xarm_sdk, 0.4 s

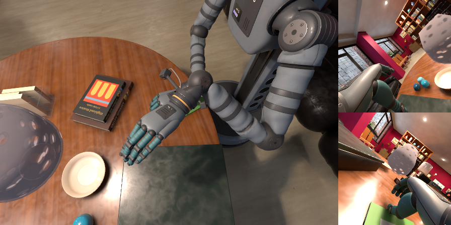R 442 85 28, 53 8 -85, 84 13 53, 30, tips 15 25 124, 21 70 126, 4 70 125, -12 70 122, -27 72 109. L 507 295 284, 53 40 -75, -70 -30 -66, 96, tips 15 12 123, 21 -106 124, 4 -106 125, -13 -107 122, -28 -104 102. Camera 446 449 729, -6 -46 -89, -96 26 -7
right.set_servo_cartesian([442.4, 85.2, 28.2, 147.8, 0.0, 98.9])
right.set_gripper_position(262)
right.move_thumb(15.0, 25.4, 124.3)
right.move_index(21.0, 69.9, 125.7)
right.move_middle(4.1, 69.9, 125.2)
right.move_ring(-12.4, 70.4, 121.7)
right.move_little(-27.2, 72.4, 109.5)
left.set_servo_cartesian([506.7, 295.4, 284.2, -138.7, 7.0, -60.9])
left.set_gripper_position(850)
left.move_thumb(15.0, 12.0, 123.1)
left.move_index(21.1, -105.7, 124.2)
left.move_middle(4.0, -106.2, 125.3)
left.move_ring(-12.6, -106.9, 121.5)
left.move_little(-28.2, -104.4, 102.2)

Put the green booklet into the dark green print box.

right.set_servo_cartesian([400.4, 78.4, 26.3, 148.0, 0.2, 98.9])
right.set_gripper_position(325)
right.move_thumb(14.7, 18.9, 124.3)
right.move_index(20.9, 70.1, 125.7)
right.move_middle(4.1, 70.5, 125.7)
left.set_servo_cartesian([506.9, 295.5, 284.2, -138.7, 7.0, -60.9])
